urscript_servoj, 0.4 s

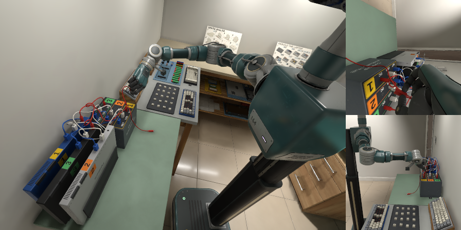R joints 34 75 -40 92 126 -53 -125, 550 -319 239, 69 15 -71, -21 98 1, 1, tips 18 34 106, 19 55 108, 7 45 62, -10 43 56, -22 42 50. Torso joints 793. Base. Camera 440 329 716, -14 -72 -68, -99 4 16
servoj([0.5921, 1.3015, -0.6900, 1.6060, 2.2049, -0.9277, -2.1839])
rq_move(253)
set_thumb([0.018, 0.034, 0.106])
set_index([0.019, 0.055, 0.108])
set_middle([0.007, 0.045, 0.062])
set_ring([-0.010, 0.043, 0.056])
set_little([-0.022, 0.042, 0.050])
set_torso([0.793])
set_base([0.000, 0.000, 0.0000])

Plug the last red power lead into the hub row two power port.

servoj([0.5898, 1.1818, -0.6960, 1.5460, 2.1871, -0.7351, -2.2966])
rq_move(255)
set_thumb([0.019, 0.045, 0.100])
set_index([0.021, 0.044, 0.101])
set_ring([-0.011, 0.043, 0.055])
set_little([-0.021, 0.042, 0.051])
set_torso([0.794])
set_base([0.000, 0.000, -0.0001])
